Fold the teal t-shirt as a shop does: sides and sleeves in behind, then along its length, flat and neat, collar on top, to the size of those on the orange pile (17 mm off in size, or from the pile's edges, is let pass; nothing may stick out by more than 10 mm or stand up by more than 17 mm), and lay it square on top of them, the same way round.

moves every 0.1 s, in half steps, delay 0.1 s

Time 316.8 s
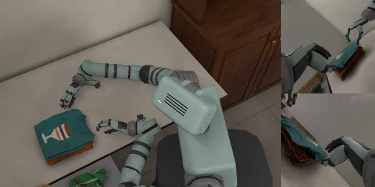C553 R418812467465567434469425441033t512516605i517562605m503563606e511805508 L461807434423564501564577499031t512482604i518439606m504438605e489799361

R504500493
R505500491
R505498491
R505496491
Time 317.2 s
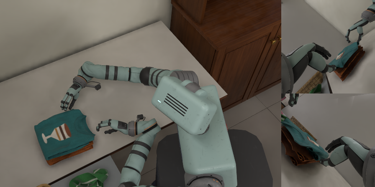C553 R419812465465567434468426441033t512516605i517562605m503563606e511806507 L461807434423564501564577499031t512482604i518439606m504438605e489799361

R505496491
R507496492
R507496490
R505496489
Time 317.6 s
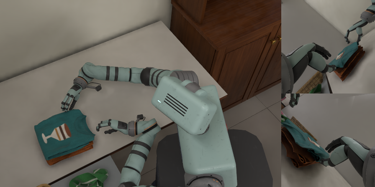C553 R420813463465567434468426441033t512516605i517562605m503563606e512807507 L461807434423564501564577499031t512482604i518439606m504438605e489799361

R505496489
R505496489
R505496491
R505496491
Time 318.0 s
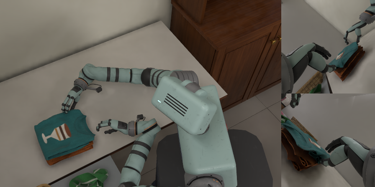C553 R420812462465567434468426441034t512516605i517562605m503563606e513808506 L461807434423564501564577499031t512482604i518439606m504438605e489799361

R507496492
R507496492
R504496493
R504496495
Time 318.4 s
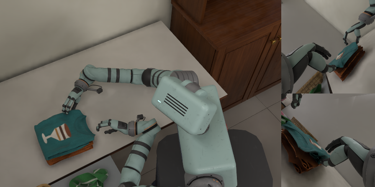C553 R421812460465567434468426441034t512516605i517562605m503563606e513808506 L461807434423564501564577499031t512482604i518439606m504438605e489799361

R504496495
hold
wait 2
R502496501
R499496502
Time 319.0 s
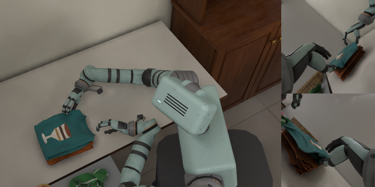C553 R421813460465567434468426441034t512516605i517562605m503563606e514808506 L461807434423564501564577499031t512482604i518439606m504438605e489799361

R498496506
R498496508500502500500
R498496512
R498496514
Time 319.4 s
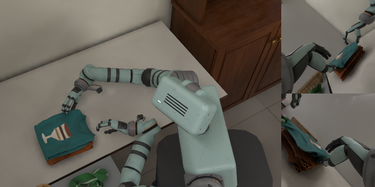C553 R421812462465567434468426441034t512516605i517562605m503563606e513808507 L461807434423564501564577499031t512482604i518439606m504438605e489799361

R496496513502502501500
R496496513
R496496513500502500500
R496496513
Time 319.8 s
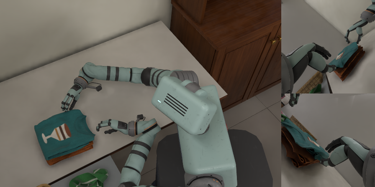C553 R419813466464567435467426442034t512516605i517562605m503563606e512807507 L461807434423564501564577499031t512482604i518439606m504438605e489799361

R497494511500502500500
R497494510
R500496508
R501496504
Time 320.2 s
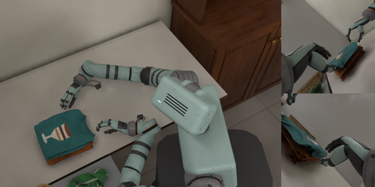C553 R418812468464567435467426442034t512516605i517562605m503563606e512806507 L461807434423564501564577499031t512482604i518439606m504438605e489799361

hold
hold
R501492498502502501500 L501492498501500498500
R501486498504502499500 L501486498499502496500t500501500
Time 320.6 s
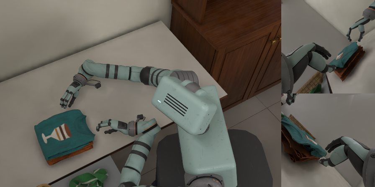C553 R418812469463567436466426442034t512516605i517562605m503563606e512806507 L461807434424565501565576499031t512482604i518439606m504438605e489799361

R500478500507502496500 L499480496500502494500
R498472499508502494500 L497476495501502490500i500499500
R496468499511502493500 L497472495500502487500
R496466501512502493500 L495470494498502487500m500499500
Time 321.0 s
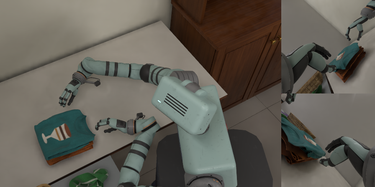C553 R417808469465572440463430439034t512516605i517562605m503563606e511801511 L460803434428569503569572498032t512483604i518438606m504438605e488798360

R496466501512504493500 L496470493500504485500
R496468499512504493500 L496472493500504485500t500501500e487484494
R497470495512502493500 L492474491500502487500
R495472494512502493500 L488474490500502485500i500499500m500499500
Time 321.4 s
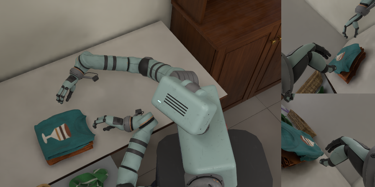C553 R416801469468580449458440432034t512516605i517562605m503563606e508794515 L458797432437578504578563496033t512484604i518438606m504438605e486795359

R493474496513504491500 L487476488499504483500
R492470493516504490500t500499500i500501500 L484476485499504483500t500501500
R490470491516502490500 L479476481499504483500
R486472490516502488500m500501500 L475476478498506480500i500499500e479476479
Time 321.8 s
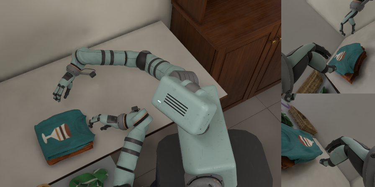C553 R414797469472586458452450428034t512516605i517563605m503563606e504785517 L455793430447585505584553493035t512484604i518437606m504437605e484793356

R484472489518504489500 L473476477498506479500e479474479
R485472487518504489500t500499500i500501500 L471476477498504479500t501501500m500499500e481474480
R487472488518504489500 L470478476498504480500e476462474
R486474490518504489500m500501500 L470478476498506480500t500501500i500499500e472450467
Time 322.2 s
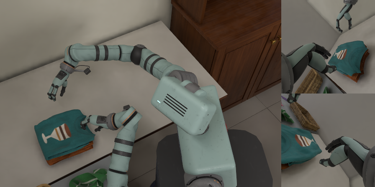C553 R410792467480593470447464424036t512515605i518564605m503563606e497776516 L449789425462592505592538489036t513485604i518436606m504436605e479787352

R484474489516504488500 L472478475498506479500t500501500e473444465
R484474489516504490500t500499500i500501500 L472478475498506480500t500501500m500499500e476446468
R486478490516502490500 L471480477497506482500e485460475
R486480490514502489500m500501499 L473482477497504482500t500501500
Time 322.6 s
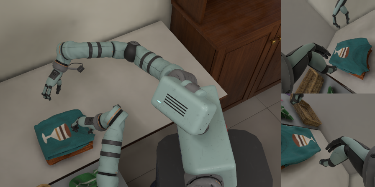C553 R407787465488598483442479422037t512515605i518564605m503564606e490769512 L442785420476597504596524484038t513486604i518435606m504435606e475776345

R489480488513502491500 L477484479498504485500
R491482489512502493500t501499500 L480486482498504487500
R492484491510502495500 L484488485497502489500
R493488494508502494500 L485490487499502489500i500499500
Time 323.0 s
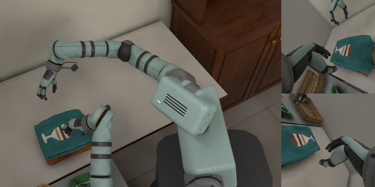C553 R404784464494600492440490421038t513514605i518565605m503565605e485764507 L437783416488599502597512480039t513486604i518435606m504435606e474773343

R497490495506502495500 L490492491500502494500
R499492496 L496492493499500498500
hold
L503496497500500500500
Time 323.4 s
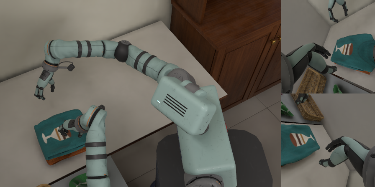C553 R403783463497600495438495421039t513514605i518565605m503565605e483762506 L435782415493600501598507480039t513486604i518435606m504435606e473772343

hold
hold
R503498497502502501500 L502500499500498500500
R503502497502504501500 L502504499500492500500
R502508499500508500500 L504508499500486500500
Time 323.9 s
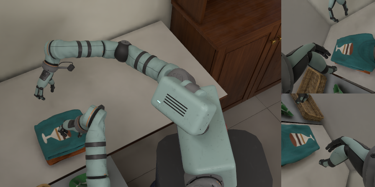C553 R403784463497600496438495422039t513514605i518565605m503565605e483763506 L435783414493600501598507481039t513486604i518435606m504435606e473772343

R502512499500512500500 L506512500500482500500
R506516495500514500500 L508518500500476500500
R506520495500516500500 L509522498501472498500
R503522497500518500500 L509524498501470498500
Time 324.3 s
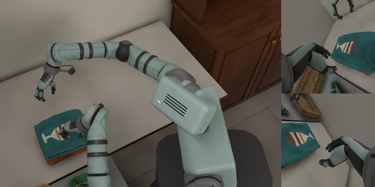C553 R403787463497600496431495428039t513514605i518565605m503565605e485764508 L436787415494600500600507497039t513486604i518435606m504435606e474772346

R503524497500520500500 L510526501501470498500e499490516
R506526495501520498500 L510528501501468498500e496476513
R506528495502518499500 L511530499500468500500e494470513
R506526495502516501500 L511530499501472498500e496468513
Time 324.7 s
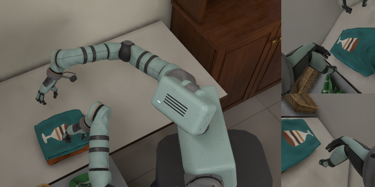C553 R403794463497600497421496439039t513514605i518565605m503565605e487766509 L437794415495600499598505521039t513486604i518435606m504435606e473768348

R506526495500516500500 L509528498501474498500e498470514
R504524495500514500500 L509524498501478498500e498474514
R504524495500512500500 L509524498501482498500e498480512
R503522497500508500500 L505524497501486498500e501488511
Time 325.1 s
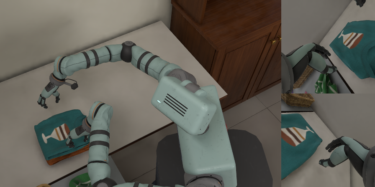C553 R404800462497600498414496449039t513514605i518565605m503565605e488769510 L439801415496600498592504538039t513486604i518435606m504435606e472761351

R503520497500506500500 L505524497501490498500e502498509
R505522497501506498500 L505524497501492498500
R503524497501506498500 L504526499502492499500
R501522496502506499500 L504526499502492501500
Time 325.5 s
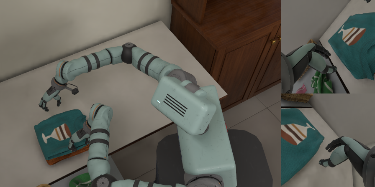C553 R404807462498600498411497454039t513514605i518565605m503565605e489771510 L439808415498600499588502547039t513486604i518435606m504435606e473762353

R502522499502506501500 L505526497500492500500
R504520499500504500500 L505522497
R505518497500504500500 L504520499500496500500
R504514495 L502516499
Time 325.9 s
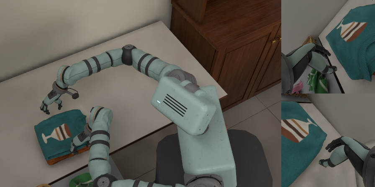C553 R404812462498600499410498457039t513514605i518565605m503565605e489774510 L440813415498600499587502550039t513486604i518435606m504435606e473765354

R504510495 L502510499502498501500
R504506495 L502506501
R504502493 L499504502
R507500492 L499500504
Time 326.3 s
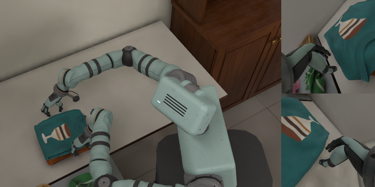C553 R404815461498600499410498457039t513514605i518565605m503565605e489775509 L439816416498600499586502551039t513486604i518435606m504435606e474767355

R507500492 L501498504500500500500
R507498492 L501498504
R507498492 L499498504
R507498492 L499496504
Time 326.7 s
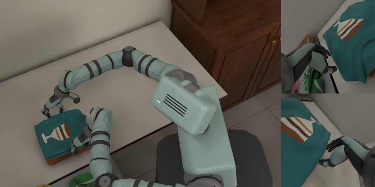C553 R405815459498600499410498457039t513514605i518565605m503565605e489775509 L439817417498600499586502551039t513486604i518435606m504435606e474767356

R507498492 L499496504
R507498492 L499496504
R507498492 L499496504
R507498492 L499496504
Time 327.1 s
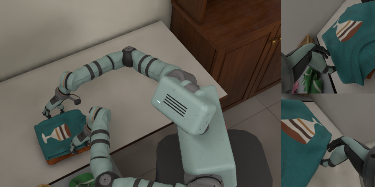C553 R406816458498600499410498457039t513514605i518565605m503565605e489775509 L438817418498600499586502551039t513486604i518435606m504435606e475767358

R505498491 L499496504
R505498491i500501500e495496496 L499496504
R506496493 L499498504
R506496493 L501498502
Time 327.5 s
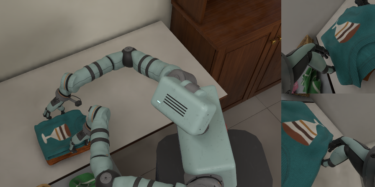C553 R407816456498600499410498457039t513514605i517565605m503565605e489775509 L437817420498600499586502551039t513486604i518435606m504435606e475767359

R504498493 L501496502
R504498493 L501496502
hold
R503496497 L502496501
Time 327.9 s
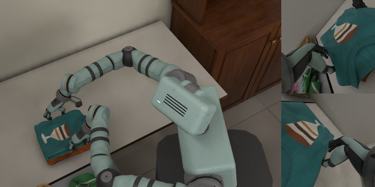C553 R408816455498600499410498457039t513514605i517565605m503565605e489775509 L437817421498600499586502551039t513486604i518435606m504435606e475767360

R503496497
hold
Rt500499500i501501500
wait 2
L503496497
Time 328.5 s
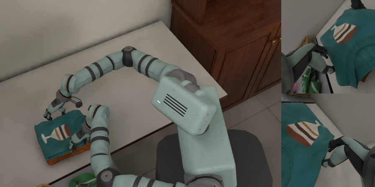C553 R408816455498600499410498457040t513513605i518566605m503565605e489775509 L437817421498600499586502551039t513486604i518435606m504435606e475767360

R502496501t499500500 L504496495
R499496504 L504496493
R498496508 L507498490
R498496508i499500500 L508498488
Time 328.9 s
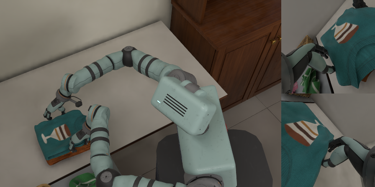C553 R407816456498600499410498457040t512513605i518566605m503565605e489775509 L437817420498600499586502551039t513486604i518435606m504435606e475767359

R495496509i499499500 L508496488
R495496511t501500500 L508494488
R495494509 L510494488
R497494510 L510494488500502500500
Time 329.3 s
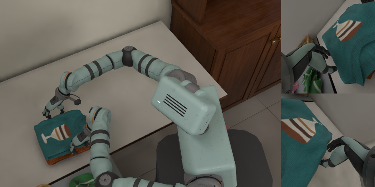C553 R406816459498600499410498457039t513513605i517565605m503565605e489774509 L438816417498600499586502551039t513486604i518435606m504435606e474767356

R497496510 L508496488
R498496508 L508496488
R498494506 L507494492500502500500
R499488504 L504488493500504500500
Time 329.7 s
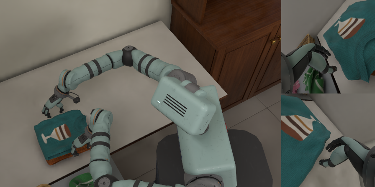C553 R404816461498600499410498457039t513513605i517565605m503565605e489774510 L440816415498600499587502550039t513486604i518435606m504435606e474766354

R499482502500498500500 L504482495500506500500
R499474502500496500500 L504474495500510500500
R501468502499494502500 L501468496499512502500
R502464501499492502500 L499464496499514502500
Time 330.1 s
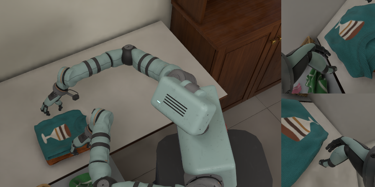C553 R404811462498600499411497455039t513513605i517565605m503565605e489772510 L440811415497600499590503544039t513486604i518435606m504435606e473764351

R502464501499492502500 L501464498499516502500
R502466501499492502500 L501466498499516502500
R500466500500490500500 L499466498499516502500
R500464500500488500500 L499464498499520502500
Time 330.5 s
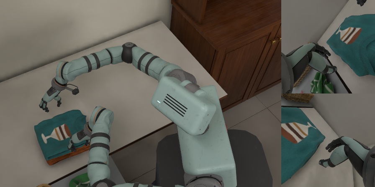C553 R404804462497600498414496449039t513513605i517565605m503565605e489769510 L439804415496600499595504532039t513486604i518435606m504435606e472761348

R500464500499486502500 L497462497499522502500e499504483
R499462502499484502500 L496460499500524500500
R501462502500482500500 L496460499499524502500
R502462501500482500500 L497460497499524502500
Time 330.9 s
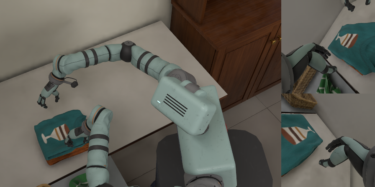C553 R403797463497600497421496439039t513513605i517565605m503565605e487767510 L438796415495600499599505515039t513486604i518435606m504435606e472761344

R500462500499484502500 L495460496499526502500
R500462500500484500500 L497462497499526502500
R502464501500484500500 L496464499502524501500
R502468499500484500500 L496466499502522501500
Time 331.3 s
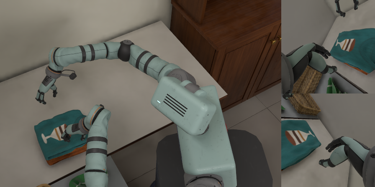C553 R403789463497600496430495429039t513513605i517565605m503565605e485764508 L436788414494600500600506495039t513486604i518435606m504435606e471760340

R502470499500486500500 L499470498499520502500
R502474501499488502500 L499474498499516502500
R502478501499490502500 L499478498502514501500
R502484501500492500500 L501482498502510501500
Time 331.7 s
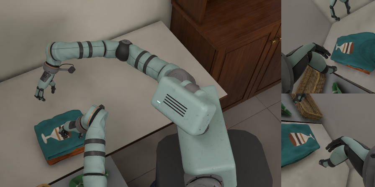C553 R403784463497600495438494422039t513513605i517565605m503565605e484762507 L435783414493600502598507481039t513486604i518435606m504435606e471759337

R501488498 L502488499500506500500
hold
L502496499
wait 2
L504498499501500502500
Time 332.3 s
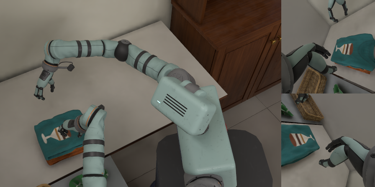C553 R402783463497600495438494421039t513513605i517565605m503565605e483762506 L435782415493600501598507479039t513486604i518435606m504435606e471759337

L508500500
L515502505501498504500
L520504508502498509500
L524506511503498511500
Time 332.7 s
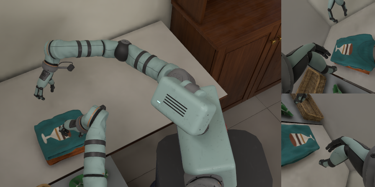C553 R402783463497600495438494422039t513513605i517565605m503565605e483762506 L437783416490599502597510480039t513486604i518435606m504435606e471759337

L528508512502496513500
L531512514504496516500
L533512516504496516500
L535514517503496518500
